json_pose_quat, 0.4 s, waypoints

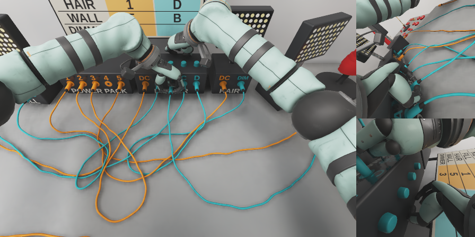R 759 -9 886, 56 -15 -82, 26 97 0, 8, tips 14 25 90, 15 54 91, 6 37 62. L 626 21 835, -2 0 -100, -6 100 0, 0, tips 14 -30 89, 15 -48 91, 6 -38 52. Base. Head 0 34. Camera 243 0 1204, 61 0 -79, 0 -100 0
{"right": {"position": [0.759, -0.009, 0.886], "rotation": [0.299, 0.124, 0.945, -0.039], "gripper": 0.008, "thumb": [0.014, 0.025, 0.090], "index": [0.015, 0.054, 0.091], "middle": [0.006, 0.037, 0.062]}, "left": {"position": [0.626, 0.021, 0.835], "rotation": [0.012, 0.030, -0.999, -0.002], "gripper": 0.000, "thumb": [0.014, -0.030, 0.089], "index": [0.015, -0.048, 0.091], "middle": [0.006, -0.038, 0.052]}, "base": [0.000, 0.000, 0.000], "head": [-0.002, 0.592]}

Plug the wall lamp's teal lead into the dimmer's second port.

{"right": {"position": [0.759, -0.009, 0.880], "rotation": [0.298, 0.122, 0.946, -0.041], "gripper": 0.009, "thumb": [0.015, 0.024, 0.092], "index": [0.015, 0.054, 0.093]}, "left": {"position": [0.632, 0.019, 0.836], "rotation": [0.013, 0.045, -0.999, -0.002], "thumb": [0.018, -0.050, 0.077], "index": [0.020, -0.028, 0.076], "middle": [0.005, -0.038, 0.052]}, "head": [-0.005, 0.589]}
